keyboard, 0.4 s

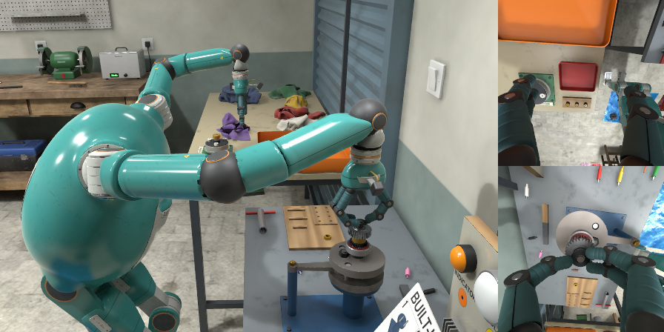R 224 479 820, 1 100 1, -99 1 -17, 17, tips 0 -20 129, 12 14 130, -12 14 130. L -38 473 1639, 1 100 0, 1 0 -100, 126, tips 0 75 145, 12 -74 147, -12 -74 147. Base. Camera 726, -1 38 92, 100 2 0

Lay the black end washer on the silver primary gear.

R> f9 x15 thumb 0 1 -1
